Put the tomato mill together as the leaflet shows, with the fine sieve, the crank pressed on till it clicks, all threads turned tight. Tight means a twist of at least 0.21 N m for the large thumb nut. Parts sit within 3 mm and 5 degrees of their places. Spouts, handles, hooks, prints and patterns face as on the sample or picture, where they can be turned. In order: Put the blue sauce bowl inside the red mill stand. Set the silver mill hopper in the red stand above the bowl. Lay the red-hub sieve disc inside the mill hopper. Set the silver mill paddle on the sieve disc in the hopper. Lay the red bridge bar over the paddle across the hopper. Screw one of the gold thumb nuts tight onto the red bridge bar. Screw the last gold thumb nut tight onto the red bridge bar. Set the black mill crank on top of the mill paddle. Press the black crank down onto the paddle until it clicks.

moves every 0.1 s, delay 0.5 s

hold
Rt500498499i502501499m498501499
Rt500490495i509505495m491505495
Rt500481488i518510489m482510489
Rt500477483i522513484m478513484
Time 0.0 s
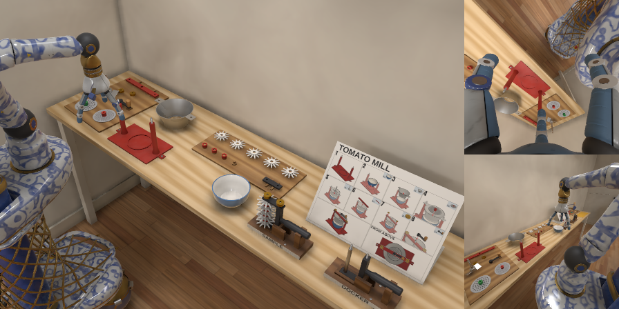C539 R385721582500600501408500540142t500418647i571541647m429541647e314655542

Rt500482485i518510486m482510486
hold
Rt500496496
Ri501501498m499501498
hold
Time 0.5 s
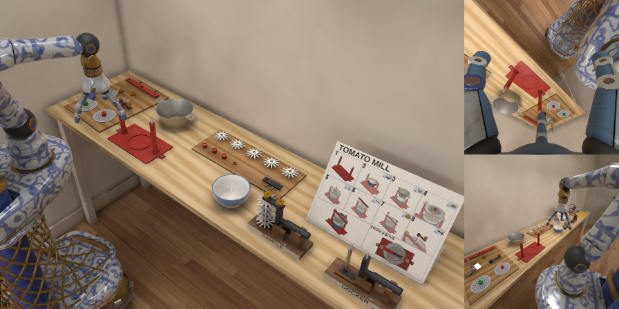C539 R385721582500600501408500540142t500405639i582547641m418547641e314655542

B501496500
B502487500
B504475500
B506464500
B508455500
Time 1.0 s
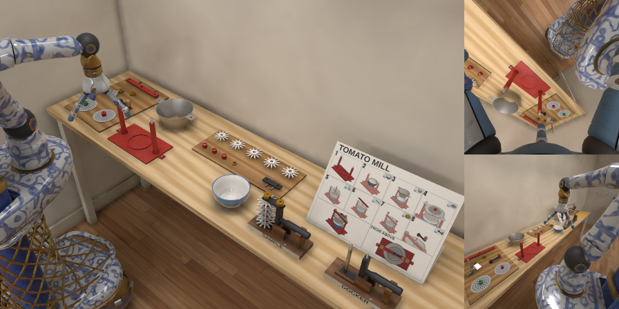C539 R385721582500600501408500540142t500391627i595555629m405555629e314655542

B509450500
B510449500
B509451500
B508457501
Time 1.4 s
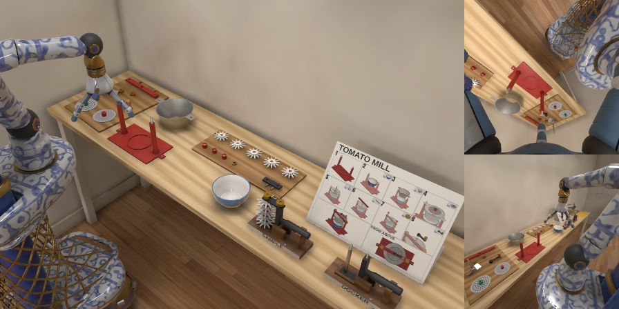C539 R392721581500600501408500540142t500391627i595555629m405555629e324655540

B506466501
B504477500
hold
hold
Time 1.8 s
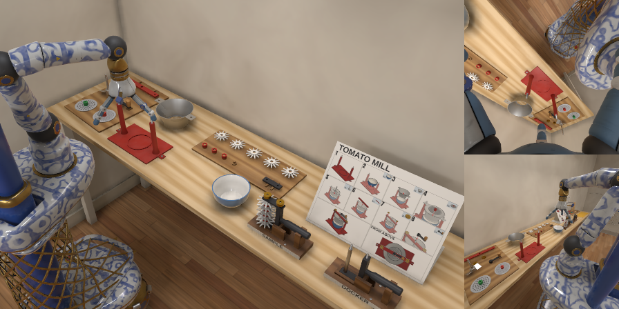C539 R413721576500600501408500540142t500391627i595555629m405555629e345655535

hold
hold
hold
hold
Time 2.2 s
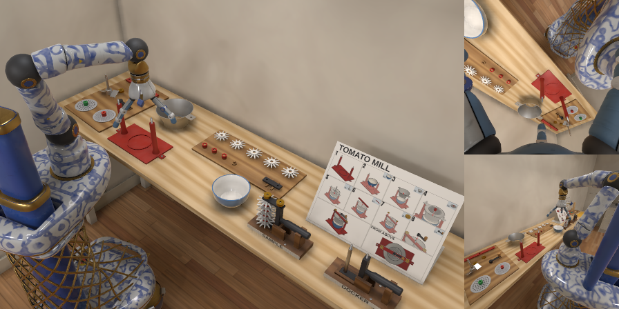C539 R426721572500600501408499540142t500391627i595555629m405555629e355655532

hold
hold
R505503499500502500500t500505505i495497504m505497504
R510507497500503500500t500511509i490494507m510494507
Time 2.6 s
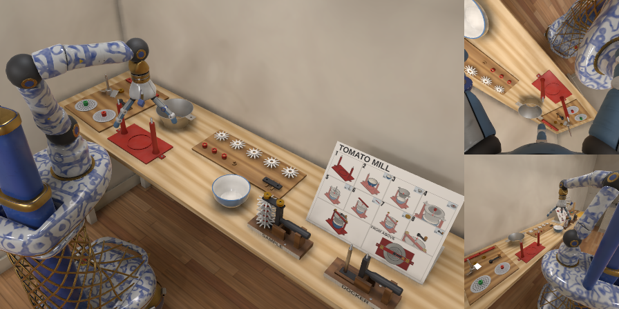C539 R426721573500600501408500540142t500391627i595555629m405555629e355655533

R518513495500505500500t500512509i489493508m511493508
R525519493500508500500t500512509i489494508m511494508
R533524491500511500500t500501500i496498503m504498503
R539527489499513499500t500512506i485492508m515492508e532499515
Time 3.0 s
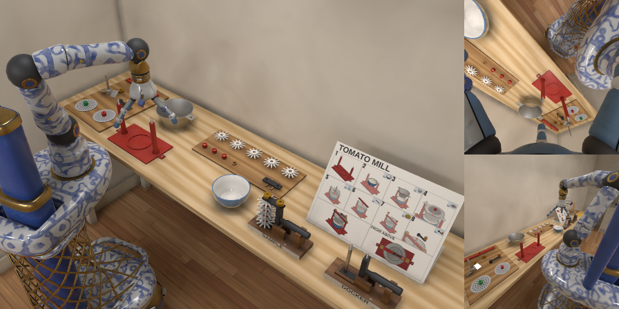C539 R427721572500600501409500541142t500392628i594555629m406555629e355655533

R542529488499513498500t500500501i499499501m501499501
R544530487500514498500t500501502i497498503m503498503
R544531487500514499500t500499501i502501500m498501500
R544532488500514499500t500513505i484491507m516491507
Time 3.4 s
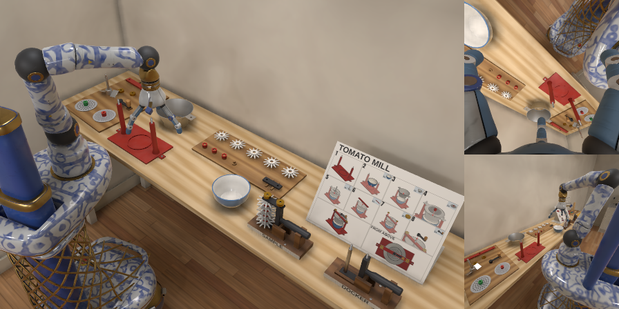C539 R437729570499600501414498551142t500405638i582548638m418548638e363653541

R543533489499514499500t500533510i458476510m542476510
R543532488499514498500t500500501i502501499m498501499
R544532488499514498500t500490496e539528498
R544532488500514499500t500482494e538530501
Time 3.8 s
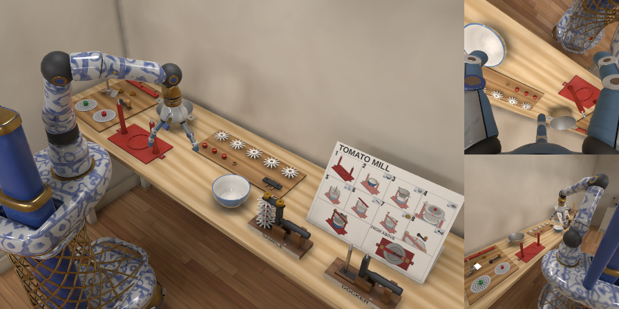C539 R455742564499600501426498567142t500406640i579545641m421545641e382659537

R544532489500514499500e537534502
R542531489499513498500e534539498
R536527490499511498500e529538497
R530522492500510499500e523535497
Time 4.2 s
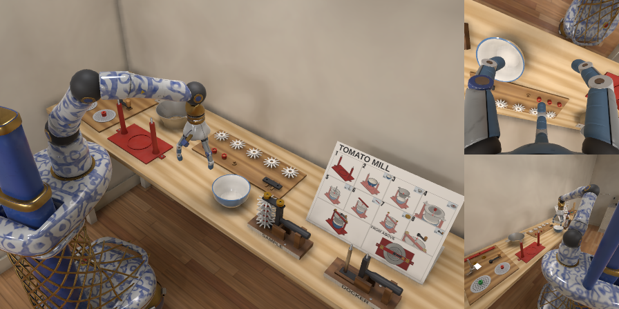C539 R474756559499600500442499581142t500416645i567539647m433539647e400671534

R522516494500507499500e517526500
R514511497499505499500e510516502
R507505499e504507502
hold
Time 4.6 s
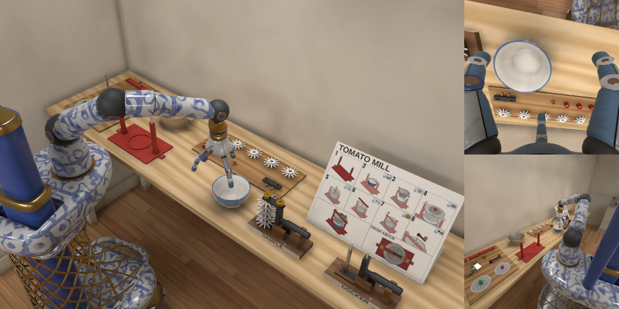C539 R489768555499600500456499590142t500409642i578545642m422545642e412683534

R500500500
hold
hold
hold
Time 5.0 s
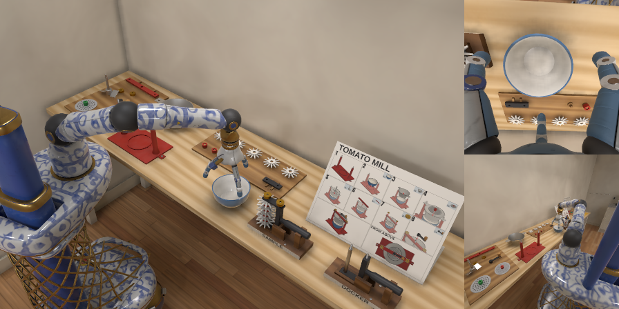C539 R497774553499600500465500594142t500409642i578545642m422545642e419695534

R500505498
R500510495t500506503i498499501m502499501
R499515495t500512505i493496505m507496505
R499518497t500514504i490494505m510494505
R500517498t500509502i491495504m509495504
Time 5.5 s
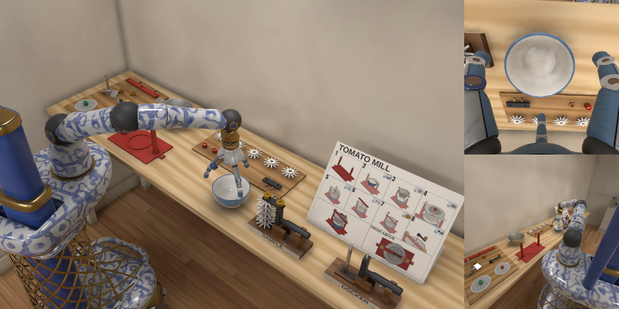C539 R498774553500600500465500594142t500409642i578545642m422545642e420695534

R500513499i490495502m510495502
R499507500i490494500m510494500
Rt500501500i490494500m510494500
R500500500t500504500i501500500m499501500
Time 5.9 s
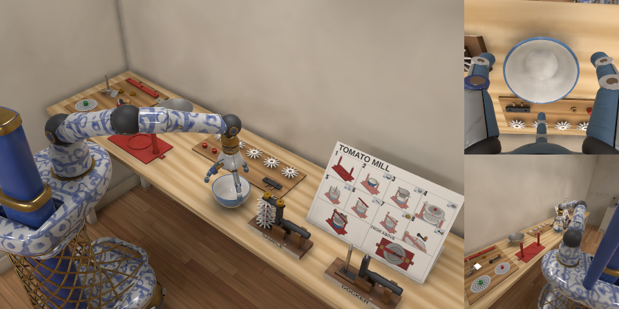C539 R497779551500600500465500594142t500417645i575543644m425543644e420697533

Rt500507503i490495503m510495503
Rt500516505i477488504m523487504
R500498500t500523505i465480502m535479502
R500497500i466481501
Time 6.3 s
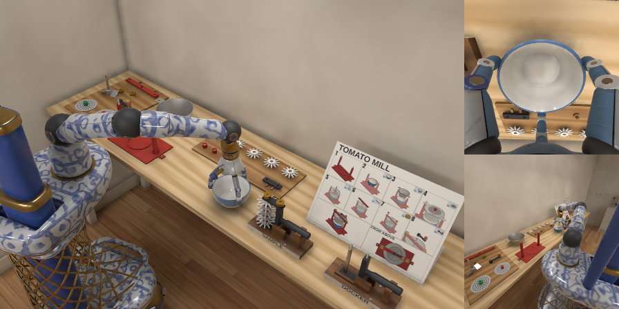C539 R497784551500600500465500594134t500423646i564536647m435537646e421700532

R500491500t500523503i467482501
R498484502
R491477507i468483501
R484471513
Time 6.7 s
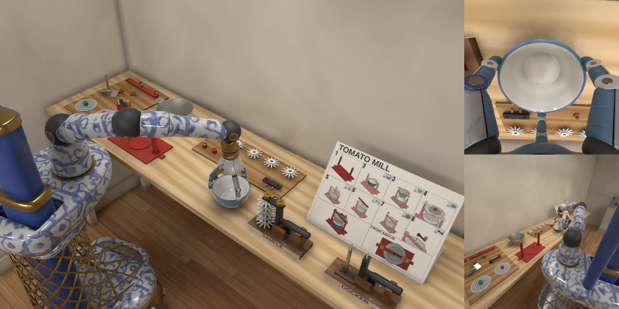C539 R497783551500600499465501594131t500425648i562536647m437537647e421699533

R476466520
R471466526e478465504
R467466529e477465507
R466467530501501501500e476467508
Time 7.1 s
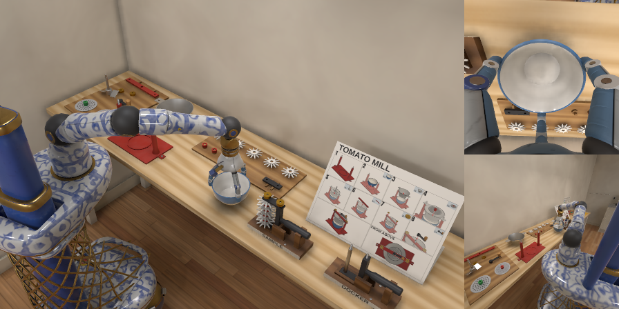C539 R496778552500600500465500594130t500425648i562535647m437536647e419696533

R466469530
R466470531
R465471531
R464472532
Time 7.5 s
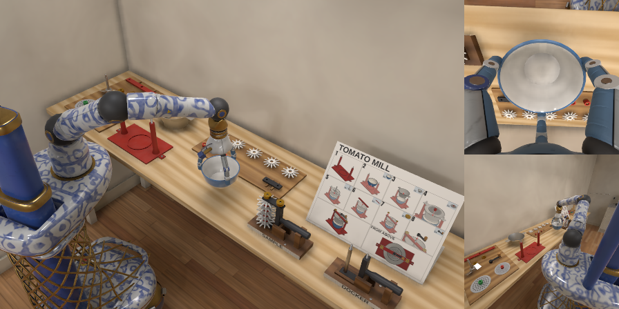C539 R484764562501600499465501594130t500425648i562535647m437536647e410681534

R464474532
R463475532e473477517
R463476533e472477520
R463477534500501501500e473480520
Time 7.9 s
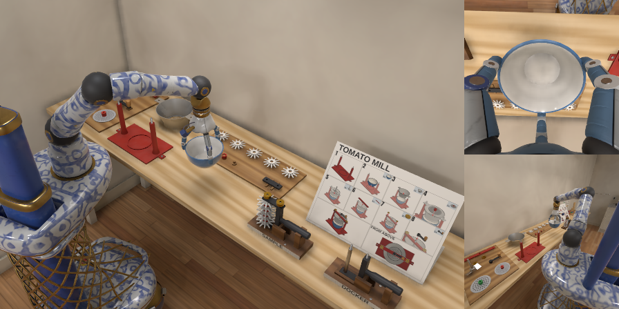C539 R470751575500600500466501594130t500425648i562535647m437536647e399669538

R462479534
R461482534
R461484535
R461487536
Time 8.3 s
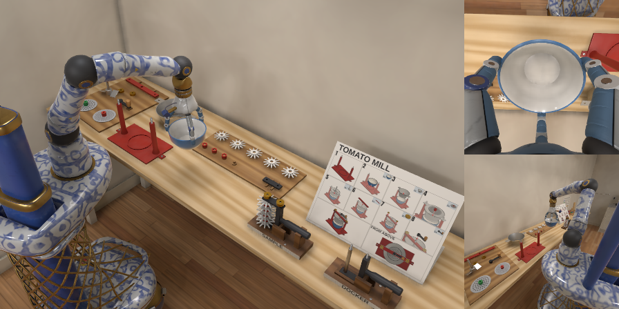C539 R454740589501600500466501594130t500425648i562535647m437536647e387659545

R460491536501500500500
R459495536
R460501536
R461508535501500501500
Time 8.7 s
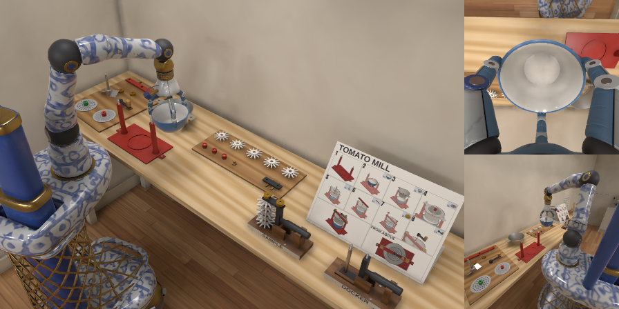C539 R437733603500600499467501594130t500425648i562535647m437536647e375652554

R463517533
R465526531t500522503i467483501m534479502
R471535526501501501500
R476541521
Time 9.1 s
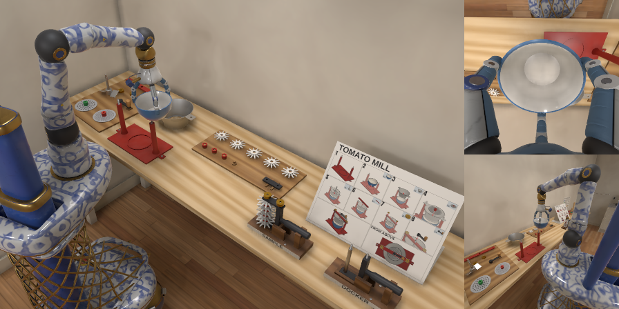C539 R420731618501600499467501594130t500425648i562535647m437536647e366649560

R483546515
R489548510
R495545506
R498539503e493513539
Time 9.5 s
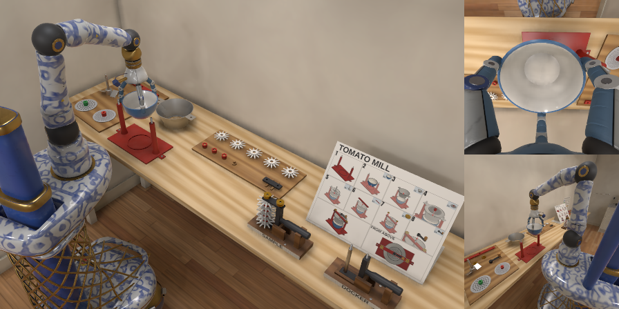C539 R405742631500600499467501594130t500425648i562535647m436536647e360647572

R499528501
R499518501500500499500
R500508500
hold
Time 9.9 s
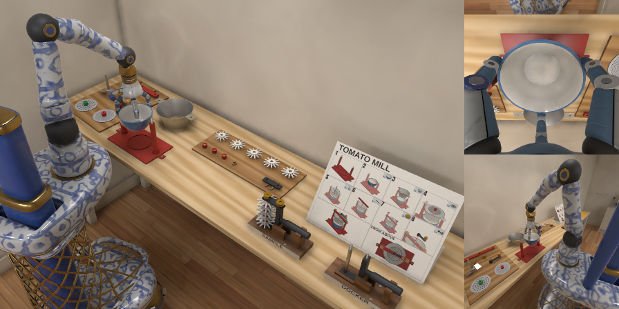C539 R399763636500600499468500595130t500425648i562535647m436536647e349651595

hold
hold
hold
hold
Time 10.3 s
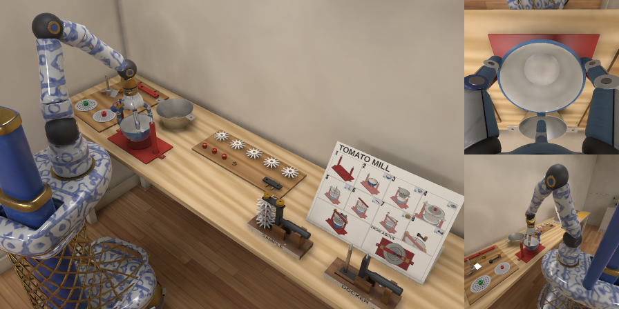C539 R399772637500600500467500595130t500425648i561535647m436536647e348655604

Rt499522503m535480502
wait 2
R500503502499500500500
R499508504498500500500
R499514504498501500500
R499519502t499516503i475487502m527485503
R500517500500500500500t500505501i492496502m509495502
R500511500t500499500i501500500m499500500
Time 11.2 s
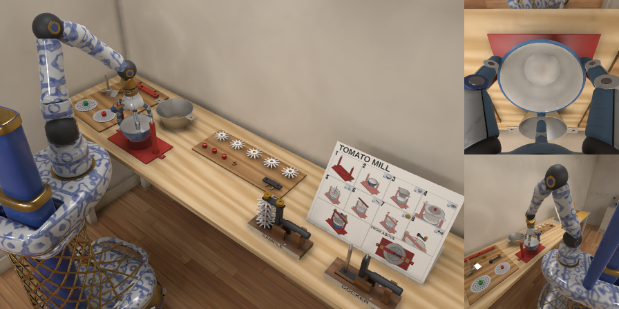C539 R399772637500600500467500595130t500425648i562535647m436536647e348655604

R500505499t500499500i501501500m499501500
Rt500499500i501501500m499501500
Rt500499501i501501501m499501501
Rt500495500i505503501m495503501
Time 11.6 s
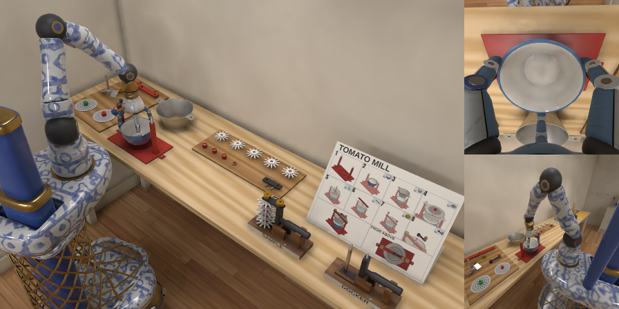C539 R398779638500600497468503595130t500425648i562535647m436536647e349659612

Rt500493498i508505499m493504499
Rt500495498
R500499500t500498499m498502499
R500494500
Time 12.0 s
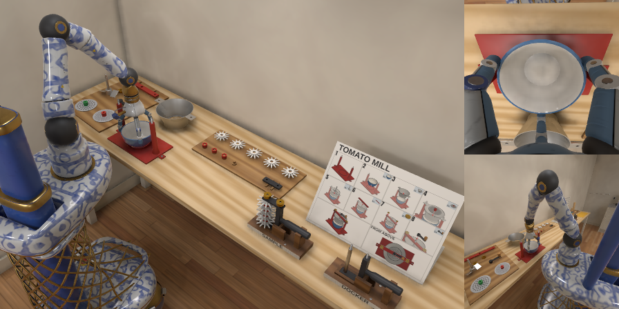C539 R398781638500600498468502595137t500422647i565537647m434538646e350659613

R500487501t500501500
R501479501500504500500t500495497i505503496m496503497
R504473501500509499500t500489493i510506492m491505493e491493486
R510470503500513499500t500484489i514509489m486508489
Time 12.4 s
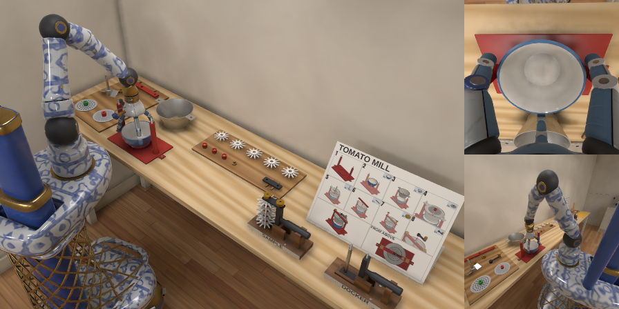C539 R398781638500600498468502595142t500415646i572541646m427541646e350659613

R517471507500517500500t500484487i516510488m484509488
R524478512501519500500
R529487516501518499500
R530495522500518499500
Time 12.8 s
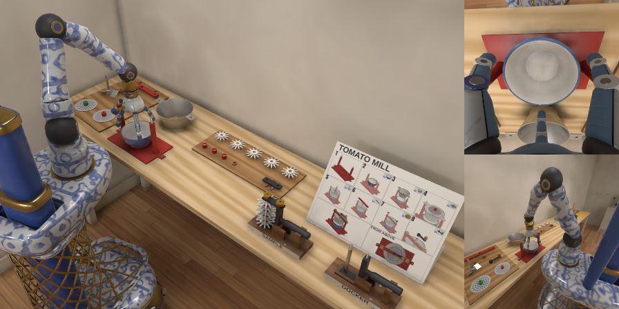C539 R399775638500600498472502596142t500414644i574542645m426543645e349657609

R529502525500519500500
R526506527501519500500e511525535
R524508529501518499500
R522510531501518499500
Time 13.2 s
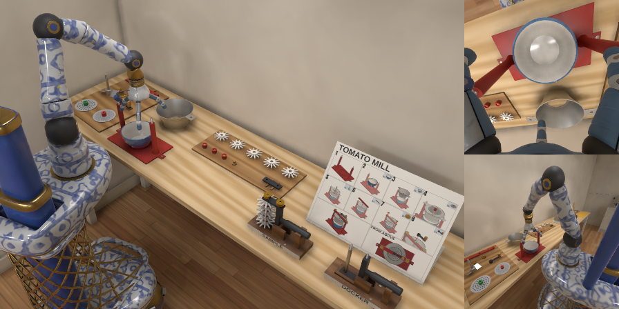C539 R408763642500600498499502600142t500396631i590552633m409552632e348658610

R520511532502518499500
R518510532502518499500
R517509533502518499500
R517508531502517499500e512526519
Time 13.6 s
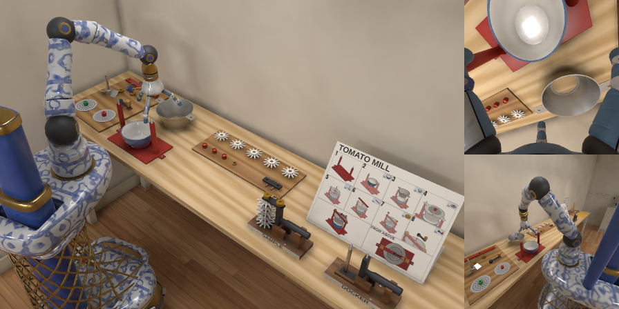C539 R418765652500600498523502597142t500395630i591553632m409553632e352665621

R516506526501515499500
R512503520501511499500
R508502513501507500500
R504501507501504500500
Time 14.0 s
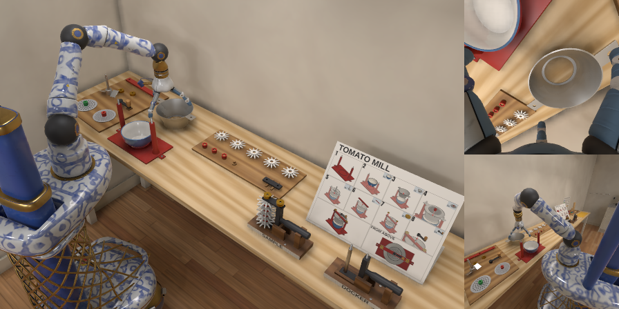C539 R426769666500600499549501587142t500395630i591553632m409553632e357676633

R502500502
hold
hold
hold
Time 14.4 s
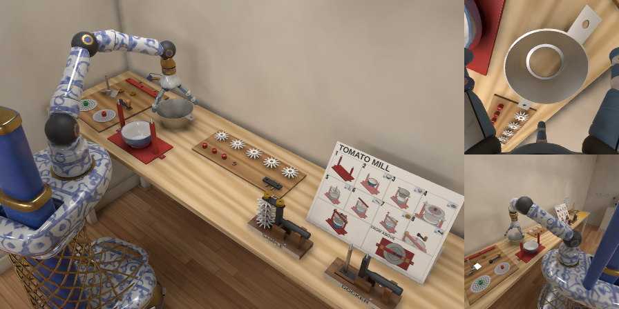C539 R432771677500600499566501576142t500395630i591553632m409553632e364687640

R500505500
R501510500500499500500t500501502i498498501m503499502
R501514500t500507506i493495505m508496505
R500516500t500511509i490494508m511494508
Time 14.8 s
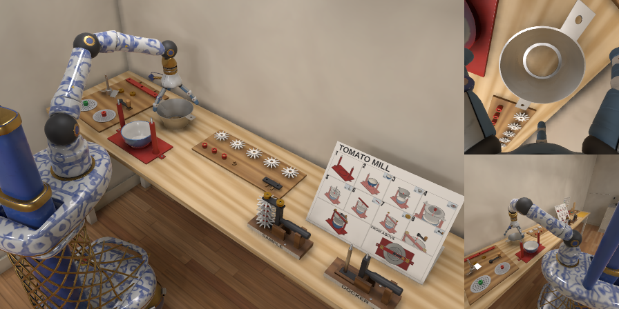C539 R433771678500600500567501575142t500395630i591553632m409553632e364688640

R500515500t500512509i490494508m510494507
R500512500t500511508i490495508m510494508
R500506500t500510507i493496505m509494507
R500502500t500499500i495497504m502499502
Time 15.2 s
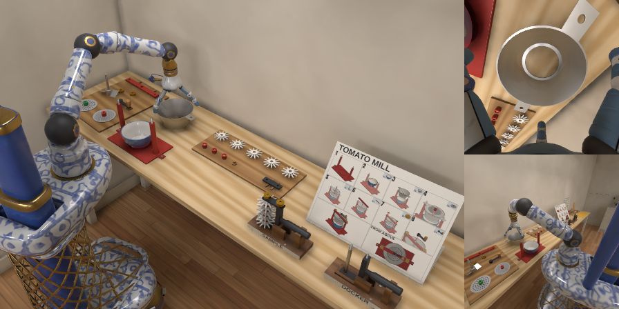C539 R433774678500600500566501575142t500396631i590552633m410552632e365689641

Rt500502500i493496503m505497502
Rt500511504i481489508m517490507
Rt500522507i470483509m529484509
R500499500t500523508i468482510m531482510
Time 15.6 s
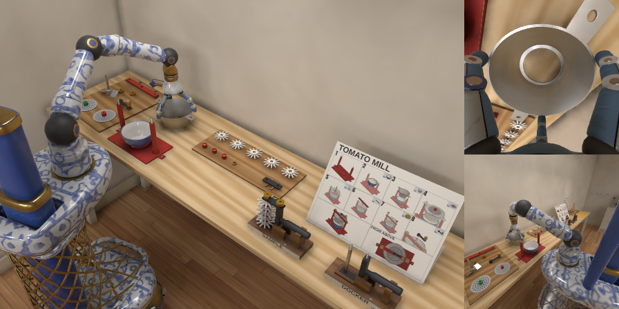C539 R433780678500600499566501575142t500408641i580546641m420546640e365691642

R500497500i469482509
R500491499
R498484498
R494475493e490486494
R490468488e484480490
R483463481e479472484
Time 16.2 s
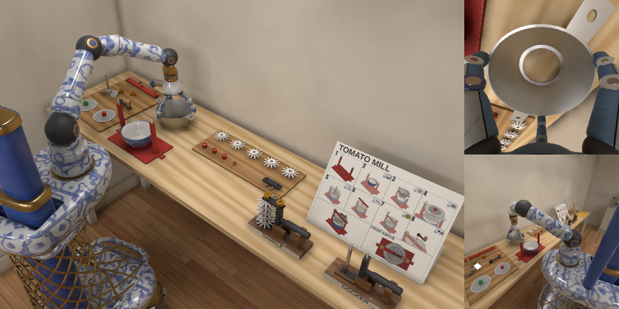C539 R433780678500600500566500575142t500409641i577544642m421545641e365691642

R477462475500500500500e475467478
R473463470e472466473
R472466468e472468470
R471468467e473469466
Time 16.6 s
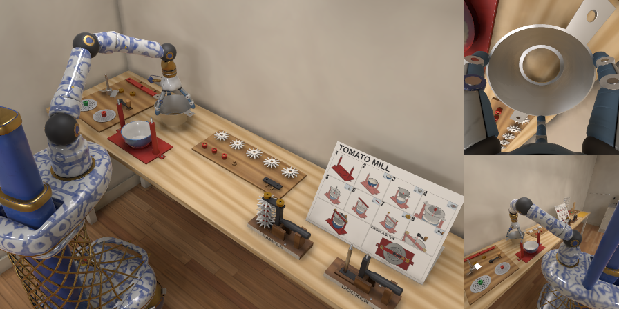C539 R431770675500600500566500575142t500409641i577544642m421545641e362685639

R470469466e474470462
R468472464e475472458
R468475465e476475455
R471482467e480480457
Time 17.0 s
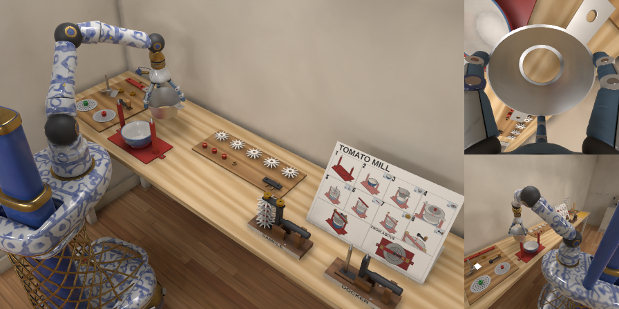C539 R420755663501600501566499575142t500409641i577544642m421545641e350671628

R475489471e483486464
R481494478e486492475
R487497486t499523507i471483508e489497486
R494499493e494500495
